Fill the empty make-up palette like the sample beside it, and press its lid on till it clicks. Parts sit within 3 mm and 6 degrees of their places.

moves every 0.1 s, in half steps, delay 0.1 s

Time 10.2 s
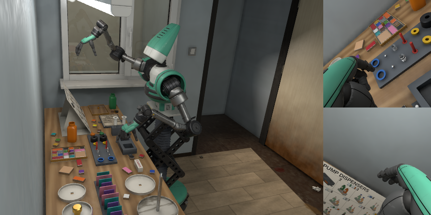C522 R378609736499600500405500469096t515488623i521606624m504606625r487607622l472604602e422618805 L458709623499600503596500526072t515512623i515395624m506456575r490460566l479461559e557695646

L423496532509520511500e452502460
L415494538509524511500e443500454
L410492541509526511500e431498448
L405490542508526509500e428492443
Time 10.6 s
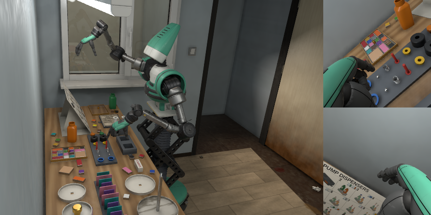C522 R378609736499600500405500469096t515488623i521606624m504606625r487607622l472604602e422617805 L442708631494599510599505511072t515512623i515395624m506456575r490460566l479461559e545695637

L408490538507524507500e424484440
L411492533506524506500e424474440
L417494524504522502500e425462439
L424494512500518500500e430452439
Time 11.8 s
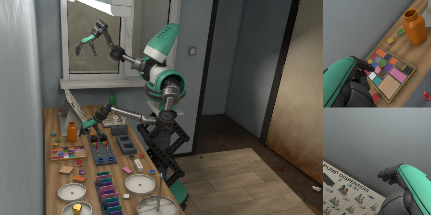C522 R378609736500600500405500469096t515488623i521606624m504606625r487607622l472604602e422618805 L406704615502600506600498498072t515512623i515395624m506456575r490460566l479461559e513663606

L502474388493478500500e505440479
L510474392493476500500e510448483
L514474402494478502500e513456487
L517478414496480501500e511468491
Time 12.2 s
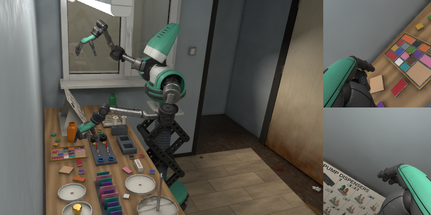C522 R378609736499600500405500469096t515488623i521606624m504606625r487607622l472604602e422617805 L407699594501600502599499514072t515512623i515395624m506456575r490460566l479461559e515652603

L517480428497484502500e512472492
L513484448497488502500e508478494
L508488466498492501500
L504494485
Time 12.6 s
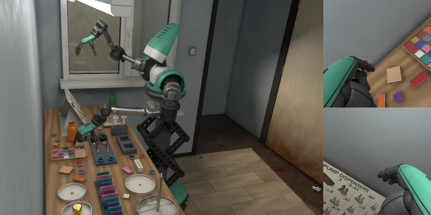C522 R378609736500600500405500469096t515488623i521606624m504606625r487607622l472604602e422617805 L410696582500600500597500522072t515512623i515395624m506456575r490460566l479461559e516648601

L502498496
hold
L500500500
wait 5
L496518498t500495502i500511502
L494540494t500489502i500517502
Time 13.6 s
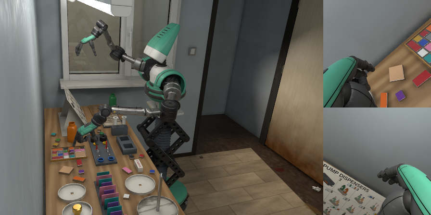C522 R378609736500600500405500469096t515488623i521606624m504606625r487607622l472604602e422617805 L410696581500600500597500523071t515512623i515395624m506456575r490460566l479461559e516648602

L489570491t500489501i500516501
L485584488498500501500t500488500i500511500
L485588488t500490500i500511500
L486574490t500489500i500505500
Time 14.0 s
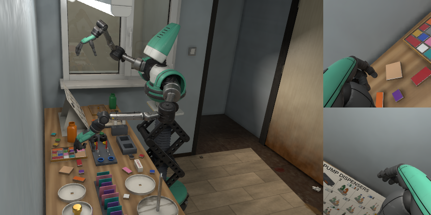C522 R378609736500600500405500469096t515488623i521606624m504606625r487607622l472604602e422617805 L407710580500600500597500523047t515498625i515414626m506456575r490460566l479461559e512654603

L490550492t500489500i500504500
L495530496t500497500i500504500m500500499
L499512498t500488499i501517498m500500497r500500498l500500498
Lt500499500i500501500m500501500r499500500l500500501
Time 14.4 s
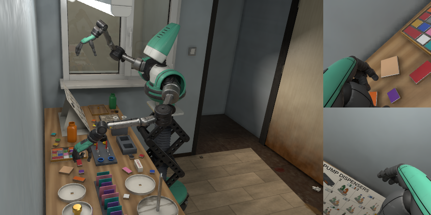C522 R378609736500600500405500469096t515488623i521606624m504606625r487607622l472604602e422617805 L406719578500600500597500523034t515488625i515422626m506456574r490460566l479461559e509657605

Lt500492499i500505499m500501500r500500499l501500500
Lt500502500i499492501m500500502r500500501l500500501
hold
L499512498500498500500t499500500i500501500
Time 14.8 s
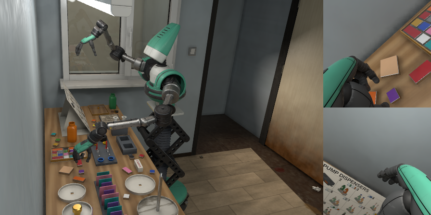C522 R378609736500600500405500469096t515488623i521606624m504606625r487607622l472604602e422617805 L406720578500600500597500523027t515483624i515424625m506457574r490460566l479461559e509657605

L496534498500494500500t500498500i500502500
L496554498500492500500
L494560499500492500500e485516510
L496550498
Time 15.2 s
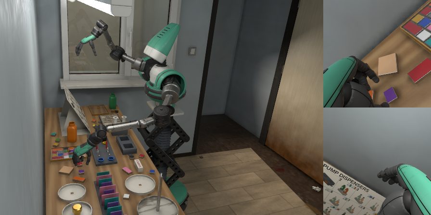C522 R378609736500600500405500469096t515488623i521606624m504606625r487607622l472604602e422617805 L405727578500600500596500527026t515482624i515425626m506457575r490460566l478461560e507660606

L497534499
L500520500
L501512502
L502506499
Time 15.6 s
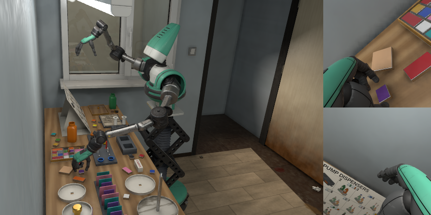C522 R378609736500600500405500469096t515488623i521606624m504606625r487607622l472604602e422617805 L404734578500600500596500528026t515482624i515424626m506457575r490460566l478461560e505662607

L500504500
hold
hold
hold
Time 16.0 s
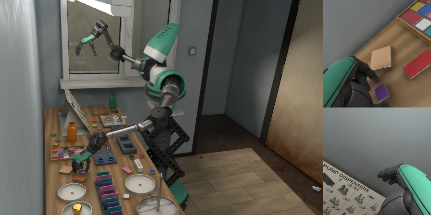C522 R378609736500600500405500469096t515488623i521606624m504606625r487607622l472604602e422618805 L404734578500600500596500528026t515482624i515424626m506457575r490460566l478461560e505662607

hold
L500502500
L500506500
L500508500
L501508502
L501506502
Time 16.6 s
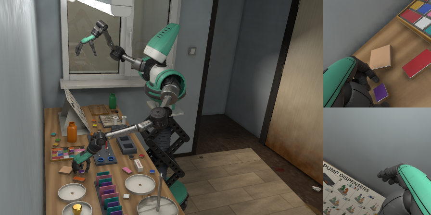C522 R378609736500600500405500469096t515488623i521606624m504606625r487607622l472604602e422618805 L404736578500600500596500528026t515482624i515424626m506457575r490460566l478461560e505663608

L500506500
L500500500i500501500
hold
hold
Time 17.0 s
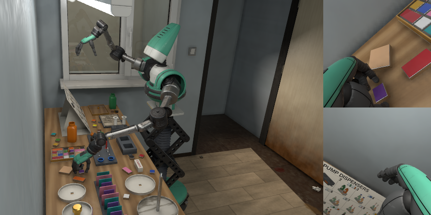C522 R378609736500600500405500469096t515488623i521606624m504606625r487607622l472604602e422618805 L404736578500600500596500528025t515482624i515425626m506457575r490460566l478461560e505663608

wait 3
L503496501t500497500i500504500
L506494501t500495500i500506500
Li500506500
Lt500496500i500506500
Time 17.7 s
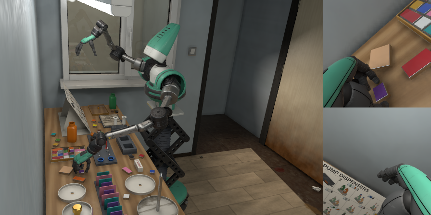C522 R378609736500600500405500469096t515488623i521606624m504606625r487607622l472604602e422618805 L405735578500600500596500528020t515478624i515429626m506457575r490460566l478461560e505662607

L500498500t500496500i500506500
Lt500496500i500506500
Lt500496500i500507500
Lt500498500i500504499m500500499
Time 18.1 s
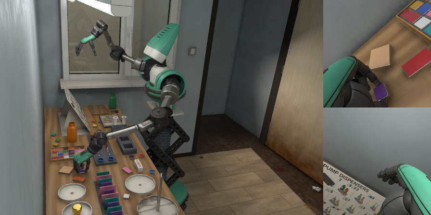C522 R378609736500600500405500469096t515488623i521606624m504606625r487607622l472604602e422618805 L405735578500600500596500528014t515475625i515435626m506457575r490460566l478461560e505662607

Lt500493498i501508497m500500498r500500498l501500498
Lt501488497i502511496m500500497r500500497
Lm500500497l501499497
Lt501487497i502511497m500500497r500500497
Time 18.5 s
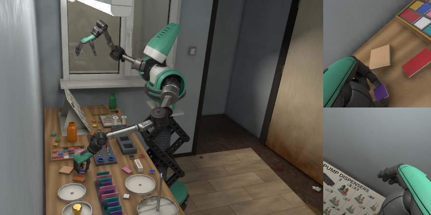C522 R378609736500600500405500469096t515488623i521606624m504606625r487607622l472604602e422618805 L405735578500600500596500528013t515475624i516437625m506456572r490460564l479461558e505662607

Lm500500497r500500497l501500498
L501490502m500500497r500500497l500500498
L499472503m500500497r500500497l500500498
L498448516500504500500
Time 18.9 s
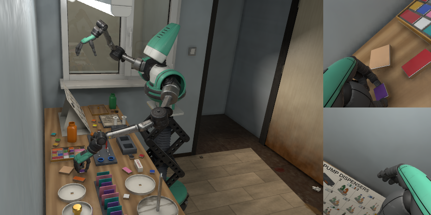C522 R378609736500600500405500469096t515488623i521606624m504606625r487607622l472604602e422618805 L405733578500600500596500528013t515474624i516436625m506456568r490460560l479460555e506662607

L497426536502514499500m500500497r500499497l500499498
L496418565503524498500
L494420595503532498500m500500497l500499498
L493438623505534497500
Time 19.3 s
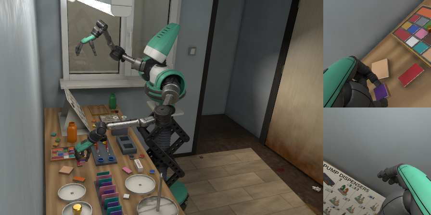C522 R378609736500600500405500469096t515488623i521606624m504606625r487607622l472604602e422617805 L404718590501600501599499514013t515474624i516436625m506456565r490459557l478459552e510657604

L493456637504534495500m500499498r500499499l500499498
L494472641504534495500e488496501
L496484645504534495500e481500503
L498492644504534495500t502488497r499499499
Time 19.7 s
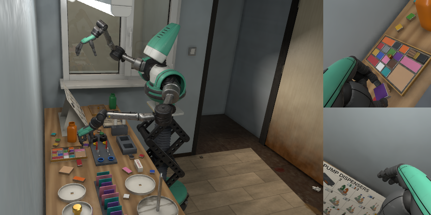C522 R378609736500600500405500469096t515488623i521606624m504606625r487607622l472604602e422618805 L403712617504600502600496491013t515474624i516436625m506455563r490458557l478458551e509656604

L499496645504534495500
L502498646502534496500
L504500646502534496500
L508500644502536496500
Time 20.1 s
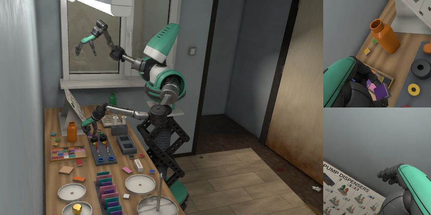C522 R378609736500600500405500469096t515488623i521606624m504606625r487607622l472604602e422618805 L404712646507600502595493468013t516474624i516436626m506455563r490458556l478458551e502659607

L512498644501536494500e447516526
L515498641501534494500e444514531
L517498643501534494500e440516536
L521500642502534496500e440520543
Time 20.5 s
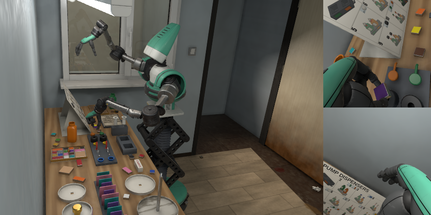C522 R378609736499600500405500469096t515488623i521606624m504606625r487607622l472604602e422617805 L407712675511599500584490446013t516474624i516436626m506455563r490458556l478458551e490663614

L525500642502534496500e437520547
L527498641499534496500e436516555
L530498641499534496500e434516563
L532498640499532496500e436514570
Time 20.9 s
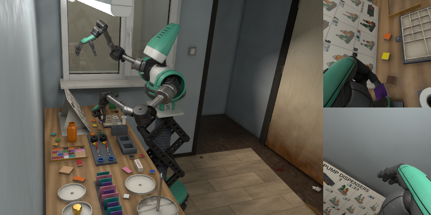C522 R378609736500600500405500469096t515488623i521606624m504606625r487607622l472604602e422617805 L412711703514599497569488428013t516474624i516436626m506455563r490458556l478458551e478666625

L536502640499532496500e438512576
L538504639499534496500
L538508639499534496500
L537520627499532496500
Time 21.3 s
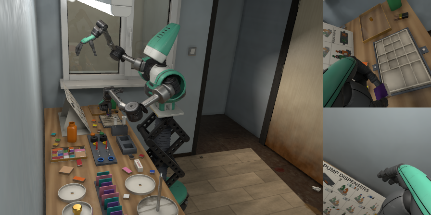C522 R378609736500600500405500469096t515488623i521606624m504606625r487607622l472604602e422617805 L420713731516598492550485415013t516474624i516436626m506455563r490458556l478458551e466669642

L532530609499528498500
L525540580499522498500
L515544550500516500500
L508538526500510500500
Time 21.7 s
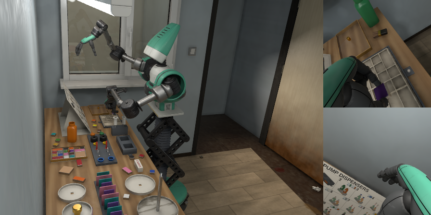C522 R378609736500600500405500469096t515488623i521606624m504606625r487607622l472604602e422617805 L425720748517598488535483408013t516474624i516436626m506455563r490458556l478458551e461672656

L504528509
L501516502
hold
hold
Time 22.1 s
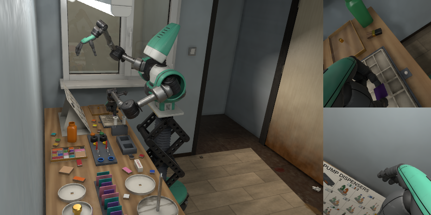C522 R378609736500600500405500469096t515488623i521606624m504606625r487607622l472604602e422617805 L425724750516598488533483407013t516474624i516436626m506455563r490458556l478458551e462673658

hold
L492510506
L483520511502498499500
L485522510
L493516504500498500500
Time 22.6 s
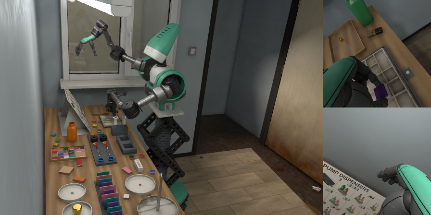C522 R378609736500600500405500469096t515488623i521606624m504606625r487607622l472604602e422618805 L423727751517598488534483407013t516474624i516436626m506455563r490458556l478458551e462674660

L500514500
L503514501
L502512499
L500510500
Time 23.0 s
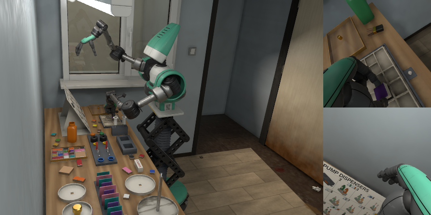C522 R378609736500600500405500469096t515488623i521606624m504606625r487607622l472604602e422617805 L423730751517598488534483408013t516474624i516436626m506455563r490458556l478458551e462675661

L498506501
L498504501
L497502502
L494500502
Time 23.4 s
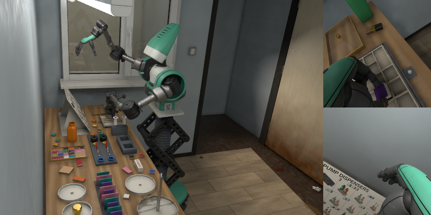C522 R378609736500600500405500469096t515488623i521606624m504606625r487607622l472604602e422617805 L423731751517598488534483408013t516474624i516436626m506455563r490458556l478458551e463675661

L494500502504500502500
L497500499509500503500
L502500499513500505500
L505500497516498506500
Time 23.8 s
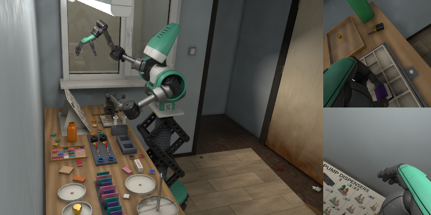C522 R378609736499600500405500469096t515488623i521606624m504606625r487607622l472604602e422617805 L422731751515598492534487407014t517475624i516437625m506455563r490458556l478458551e464677659

hold
L502500499506500501500
hold
hold
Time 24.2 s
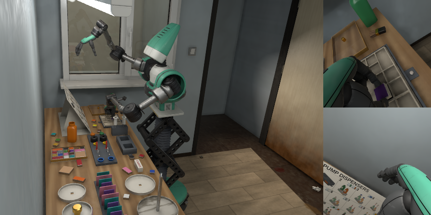C522 R378609736500600500405500469096t515488623i521606624m504606625r487607622l472604602e422617805 L422731751513599498535493407014t516475624i516437625m506455563r490458556l478458551e465678657

hold
L500502500t500494499i500505499
Lt500501500i500501500
Li500499500
